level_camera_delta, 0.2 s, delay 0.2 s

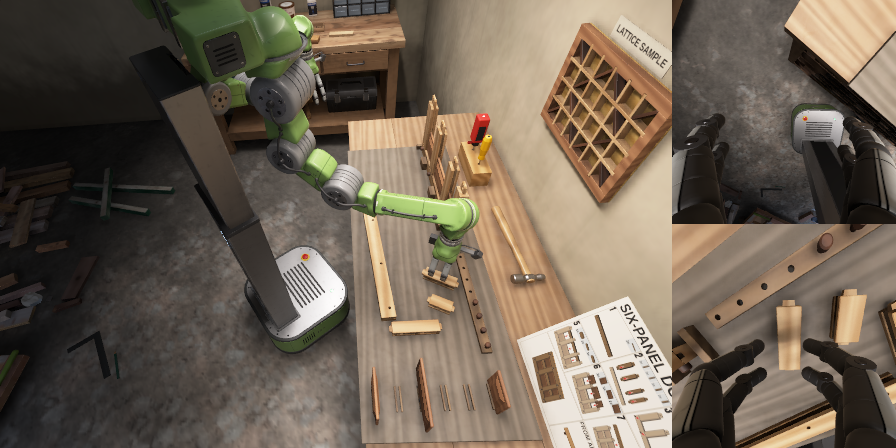R 253 906 533, 0 100 1, -47 1 -88, 42, tips 19 -29 147, 18 29 147, -18 29 147, -18 -29 147. L -164 758 1311, 0 100 0, 58 0 -81, 126, tips 18 74 147, 18 -74 147, -18 -74 147, -18 74 147. Base. Camera 989, -6 78 62, 100 8 0

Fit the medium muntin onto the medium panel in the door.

R503502488498500500500t500500500i500500500m500500500r500500500 L500500500 B500500500
